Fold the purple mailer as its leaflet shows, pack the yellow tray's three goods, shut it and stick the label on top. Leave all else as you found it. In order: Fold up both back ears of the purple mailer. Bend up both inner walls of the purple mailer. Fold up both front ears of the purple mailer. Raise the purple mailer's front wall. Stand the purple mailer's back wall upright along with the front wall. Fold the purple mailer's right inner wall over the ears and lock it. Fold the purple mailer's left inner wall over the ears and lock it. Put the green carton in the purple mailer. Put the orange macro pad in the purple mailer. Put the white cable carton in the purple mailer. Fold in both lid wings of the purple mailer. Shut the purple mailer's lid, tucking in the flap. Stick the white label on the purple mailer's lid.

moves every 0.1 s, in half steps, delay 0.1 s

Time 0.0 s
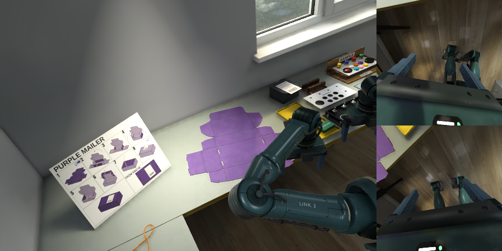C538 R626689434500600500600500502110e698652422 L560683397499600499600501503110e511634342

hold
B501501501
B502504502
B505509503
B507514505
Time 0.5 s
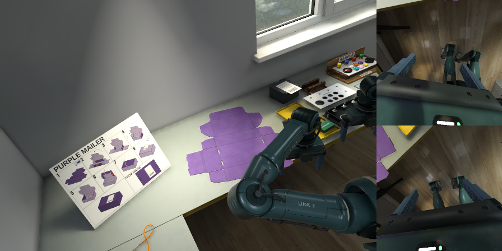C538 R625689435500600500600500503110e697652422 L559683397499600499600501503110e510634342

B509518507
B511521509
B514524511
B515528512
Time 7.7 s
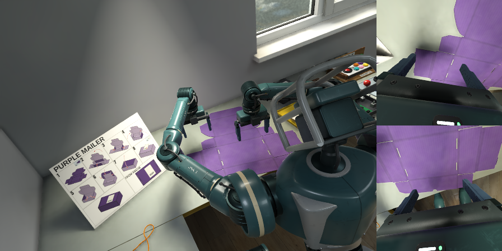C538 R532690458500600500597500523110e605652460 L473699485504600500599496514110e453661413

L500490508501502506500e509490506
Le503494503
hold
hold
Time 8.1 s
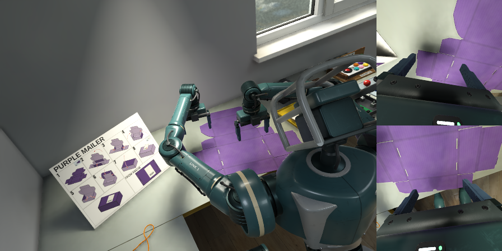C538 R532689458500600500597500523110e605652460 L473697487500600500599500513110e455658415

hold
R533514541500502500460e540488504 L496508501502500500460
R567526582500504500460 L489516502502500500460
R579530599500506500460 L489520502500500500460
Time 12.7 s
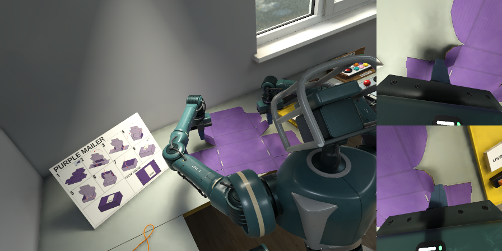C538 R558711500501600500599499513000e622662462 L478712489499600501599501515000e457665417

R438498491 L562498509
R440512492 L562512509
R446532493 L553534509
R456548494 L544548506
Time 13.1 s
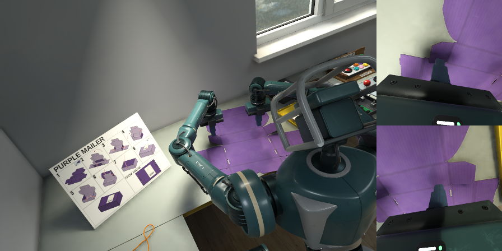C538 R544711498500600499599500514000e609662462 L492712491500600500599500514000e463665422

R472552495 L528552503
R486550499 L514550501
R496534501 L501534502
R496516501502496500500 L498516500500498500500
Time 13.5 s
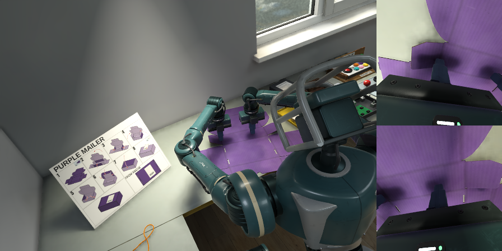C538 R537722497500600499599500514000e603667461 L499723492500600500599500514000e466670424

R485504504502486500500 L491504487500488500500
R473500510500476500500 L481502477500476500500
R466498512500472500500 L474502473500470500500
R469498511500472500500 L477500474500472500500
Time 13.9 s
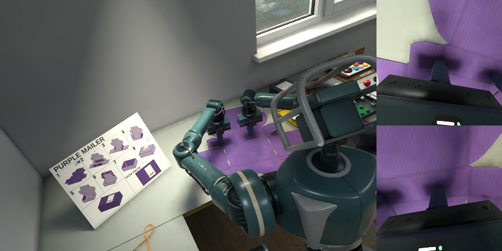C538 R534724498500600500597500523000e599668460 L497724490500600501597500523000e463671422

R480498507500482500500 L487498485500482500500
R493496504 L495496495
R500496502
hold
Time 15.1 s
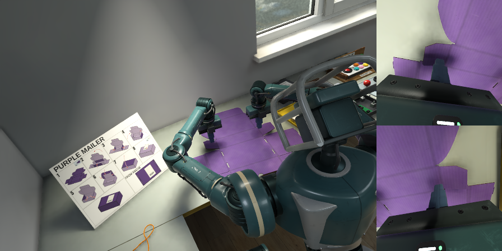C538 R549714500500600501597500524000e612663462 L486716485501600501597499524000e456668416

R590500518 L440500484
R582506518 L444508484
R553526511 L464526489
R517542504 L486540497
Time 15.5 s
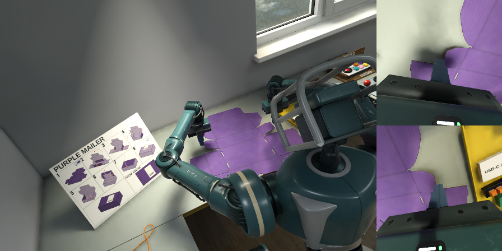C538 R567715503500600500597500523000e629664462 L474716481501600501597499524000e450667410

R490530498 L508530502
R477502494 L523504506
R469474493 L533476508
R463460491 L537458509
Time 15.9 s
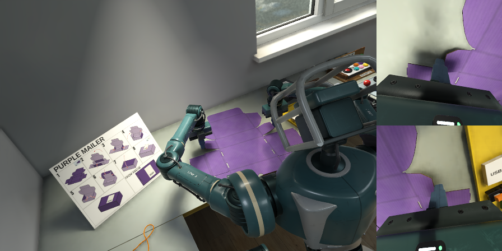C538 R565719503500600500597500523000e628666462 L476720482500600501597500524000e450670410

R451462488 L549460512
R446470487 L556472514
R442486486500500500500 L558486516
R442494486 L558492516500500500500
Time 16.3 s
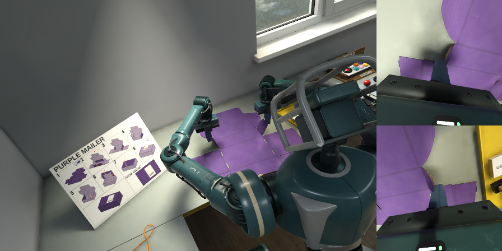C538 R555711501500600500597500523000e621662462 L487712484500600501597500524000e454666415

R444502486 L556502514
R449512488 L551512512
R459528490 L543526510
R467540492 L533540508
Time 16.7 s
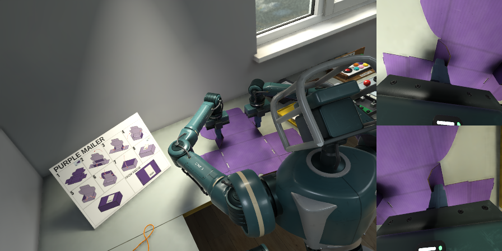C538 R544713498500600500597500523000e610662462 L498714487500600501597500524000e461666420

R479550495 L519552505
R488550497 L510552502
R498534500 L502534500
R498516501 L500516502
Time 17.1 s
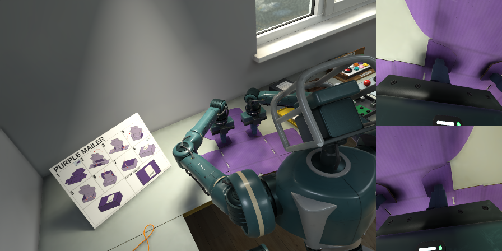C538 R539723497500600500597500523000e606667461 L502724488500600501597500524000e464671422

R490508506500494500500 L490508500500496500500
R479508509500490500500 L482508498498490500500
R472506512500488500500 L477508494498488500500
R472506512500488500500 L477508494500488502500
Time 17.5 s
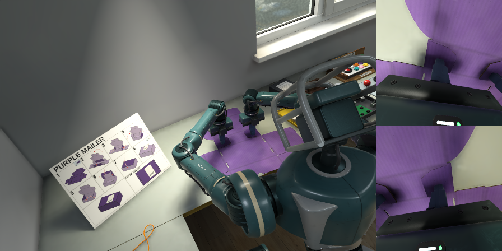C538 R537723498500600500596500527000e603667461 L500724488501600501596499528000e463671422

R472506512500488500500 L477508494500488502500
R472506512500488500500 L479508495498490500500
R482504508 L484506496498494500500
R493500504 L494504499
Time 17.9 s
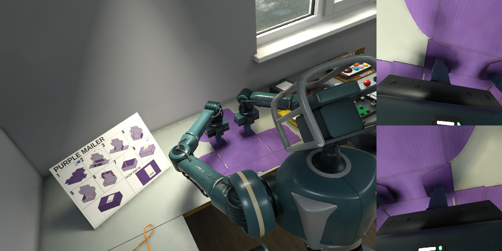C538 R531723500500600500593500536000e594667458 L495724487500600501593499536000e461671420

hold
L500502500
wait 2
R528466511 L472468487
R559434520 L443436472
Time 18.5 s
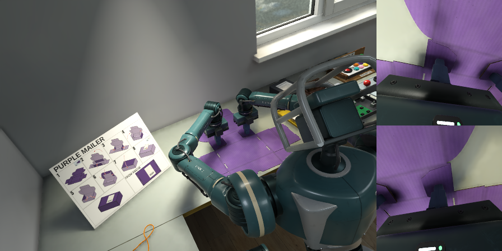C538 R531722500500600500593500536000e593667458 L495723487500600501593500536000e460671419

R585426512 L429426452
R601444500 L426444431
R615478491 L422476415
R624508482 L420506407
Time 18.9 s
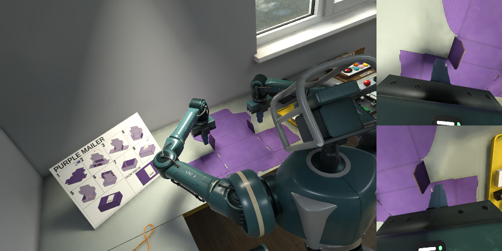C538 R551709503500600501593500536000e611661462 L479710475500600501593500536000e449666409

R626522481 L419522402
R622526480498500500500 L423526403
R609542475 L436544408
R590558474 L451556420
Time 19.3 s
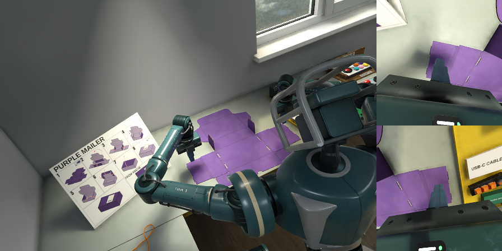C538 R578714498500600501593500536000e639663460 L462715454500600501593500536000e435667386

R551540484 L472540454
R516514494 L491514486
hold
hold
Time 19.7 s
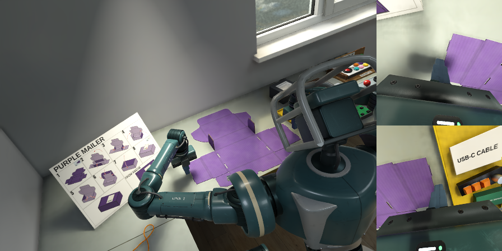C538 R587721495500600500593500536000e651667455 L457722445500600501593500536000e432669373

R500510500 L502510500
R498520500 L502518500
R496524499 L501520502
R494518499 L503518503
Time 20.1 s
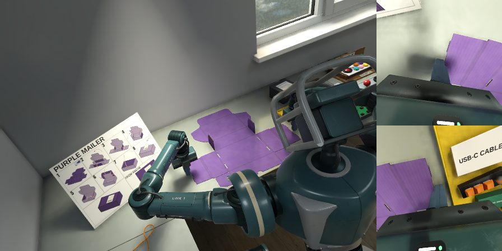C538 R587723495500600500593500536000e651668455 L457724445500600500593500536000e432669374

R490510498 L508512502
R489504495 L512504503
R491504496 L509502504
L507502504
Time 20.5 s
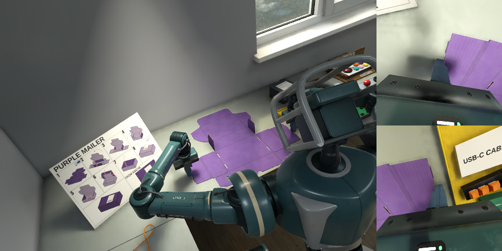C538 R586725495501600501594499535000e650669456 L458726445499600500593501536000e432670375

hold
hold
R491482496 L509482504
R487462495 L513460505
R479446493e490470506 L523446508
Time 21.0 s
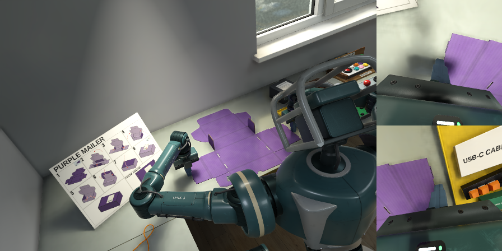C538 R586724495501600500594499535000e650668456 L458725446499600500593501537000e432670375

R474452490 L528450511e504482519
R487484495 L513484505
R506522501 L493522496
R515548506 L483548492
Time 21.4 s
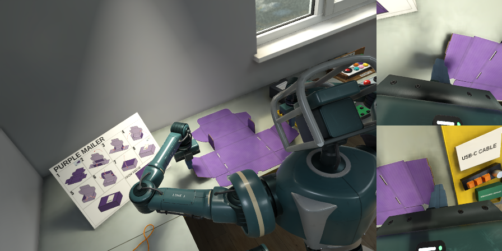C538 R584715494501600501594499535000e648663457 L461716447499600500593501536000e432667377

R514548503 L487548495
R502520499 L500520500
R489488495 L511488505
R475462492 L522462510
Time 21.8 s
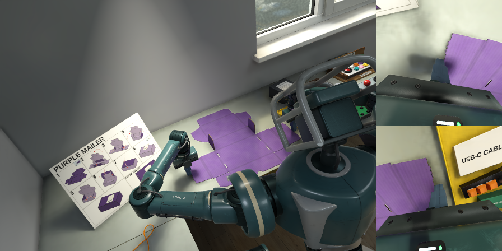C538 R586723495500600500593500536000e650667456 L458724445500600500593500536000e432669375

R464448487 L536448515
R449448480 L553448521
R436462474 L566460526
R427482470 L575480528
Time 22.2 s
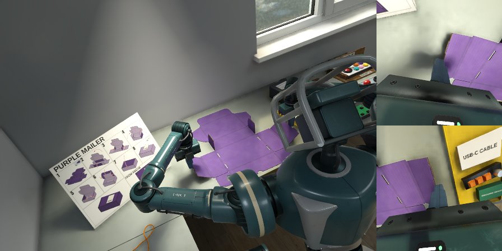C538 R581713493501600501594498535000e646662457 L463713447498600500593502537000e433667379

R430498473 L570498527
R461500484 L539496516
R493502496 L507496504
R530506511 L470504489
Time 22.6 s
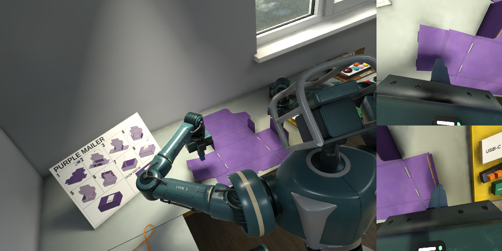C538 R568710488500600501593500536000e638661460 L476711452499600500593500536000e436667389

R558510522 L442510478
R568520525 L434516474
R562528523 L442520478
R539528516 L464514487
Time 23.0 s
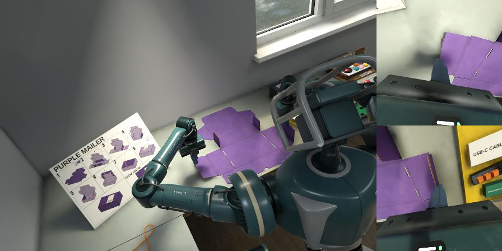C538 R577710492499600500593501536000e645662458 L466712448500600501593500536000e433667381

R519528507
L500502502
hold
hold
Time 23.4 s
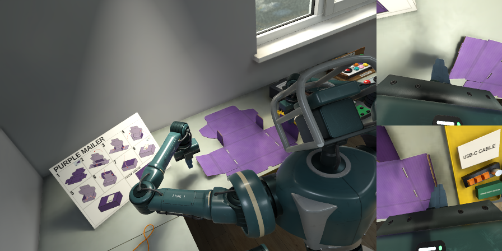C538 R582710494498600500593502536000e648662457 L461714446500600501593500536000e432667377

hold
L501500504
hold
L501502504
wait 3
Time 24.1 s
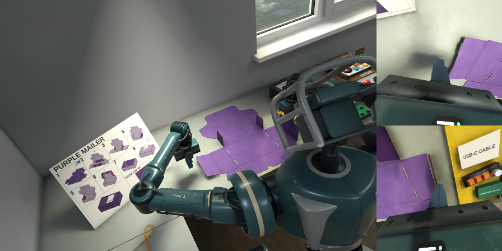C538 R582710494498600500593502536000e648663457 L461714447500600501593500536000e432668378

R503512503
R500500502
R500490502
R501480502
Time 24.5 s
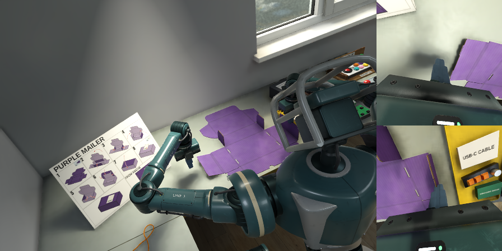C538 R582710494499600500593501536000e648662457 L461715447500600500593500536000e432668378

R503474503 L500498500
R501476502
R501486502
R500494500
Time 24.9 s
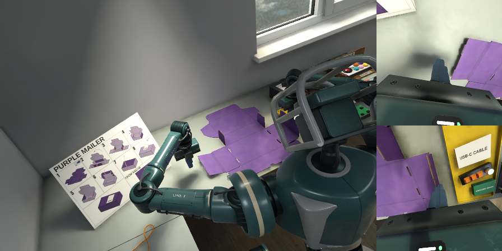C538 R582705494500600500593500536000e647660457 L461714447500600500593500536000e432667378

hold
hold
R485508492
R469514484
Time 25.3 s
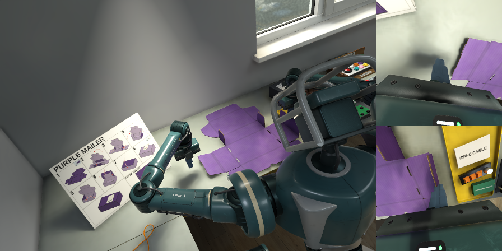C538 R582705494500600500593500536000e647660457 L461714447500600500593500536000e432667378

R462516480
R465514481
R471516485
R476516488498498500526
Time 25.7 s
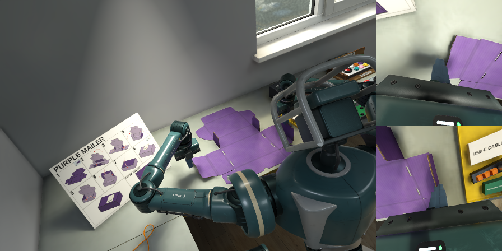C538 R574708490500600500593500536000e643661459 L461714447500600500593500536000e432667378

R487510493
R497504497500500500500
hold
hold
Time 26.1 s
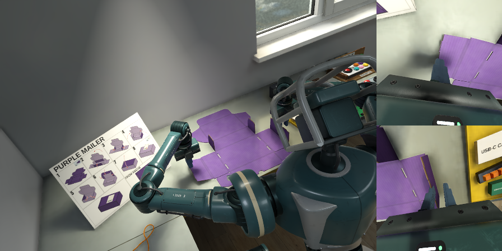C538 R571709489500600500593500536025e640662459 L462714447500600500593500536000e432667378

hold
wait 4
R506504501496500507500 L540488514e508492529
R509506504492500517500 L579478529500500498500e517488558
R511508505491500520500e533510490 L598482538503500495500
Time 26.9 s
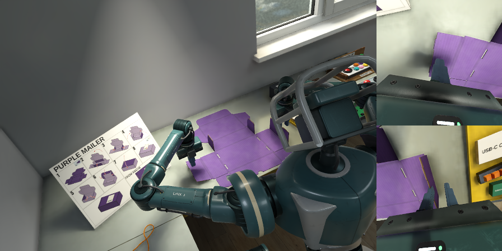C538 R572710489495600499593505536026e642662459 L467713449500600501593500536000e433667380

R511508505491500520500 L596492538505498487500
R510506502491500520500 L598500538507498481500
R510508502491500520500 L599504540509500480500
R511508505491500520500 L599504540509500480500
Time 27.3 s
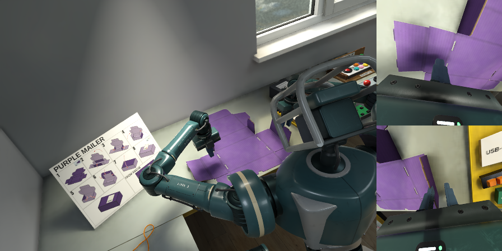C538 R574711490479597492591523536026e649666456 L489711457510599505592489537000e438667393

R511506505491500519500 L598504538510500478500
R506502501494500509500 L597504540510500478500
R500500500 L597504540510500478500
R500500500 L597504540510498478500
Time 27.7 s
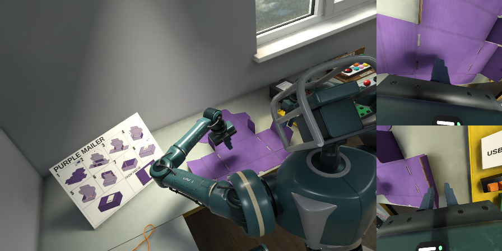C538 R576712491468594487587534534026e654669454 L511712466526596511589471535000e445671403

L597504540509498480500
L599504540509500480500
L597504540510500478500
L595504539510500478500
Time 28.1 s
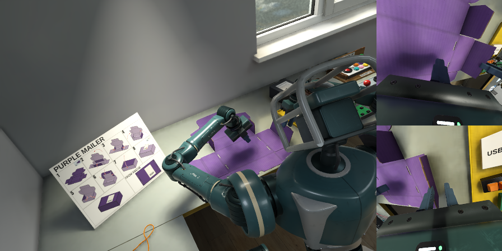C538 R576712491469594487588534534026e654669454 L533713474541589517583455534000e454675413

L593506539509500481500
L586516535507498487500
L577526531504498491500
L571532529
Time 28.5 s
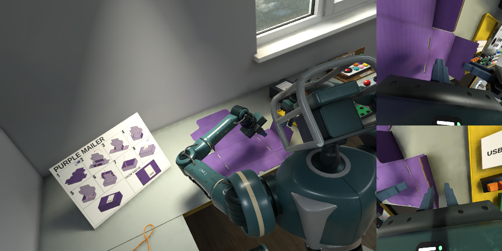C538 R576712491469594487588534534026e654669454 L553715482552583522576444532000e465681421

L563534528
L537524515
L511508505
hold
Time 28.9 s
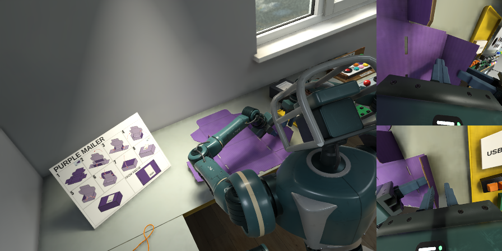C538 R576712491469594487588534534026e654669454 L564721487553582522576443531000e477684427

hold
hold
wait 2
L499498498
hold
